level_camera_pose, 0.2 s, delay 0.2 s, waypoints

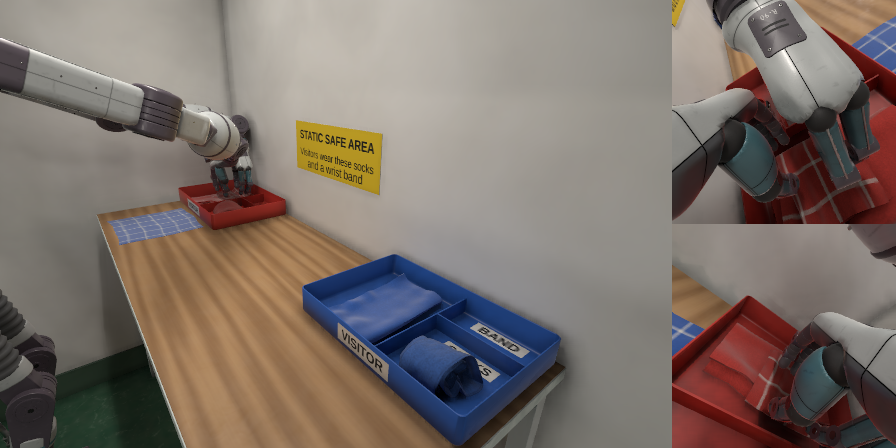R -462 409 1442, -4 99 16, -58 -16 80, 47, tips 21 24 153, 30 92 155, 6 92 155. L -400 410 1484, -15 99 8, -56 -15 81, 47, tips 21 -25 153, 30 -92 155, 6 -92 155. Base. Camera 477, 0 36 93, 100 -1 0
R385602610496599516442484580047t500500500i500500500m500500500 L400602621485599508444485581047t500500500i500500500m500500500 B500500500

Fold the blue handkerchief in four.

R384600610495598518442483579047 L400600621486599507444487581047
